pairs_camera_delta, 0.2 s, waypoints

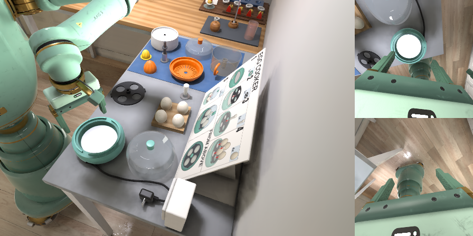R -531 185 525, -7 62 78, -74 49 -45, 110. L -246 0 589, -7 62 78, -74 49 -45, 94. Base. Camera 1517, 7 -62 -78

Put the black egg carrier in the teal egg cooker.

R: position x=+0 y=+0 z=+1 rotation rx=-0.1 ry=+0.0 rz=+0.0 | L: position x=+16 y=-48 z=+82 rotation rx=+0.1 ry=+0.0 rz=+0.1 grip=-20 | base forward=+0 left=+0 turn_left=-0.1
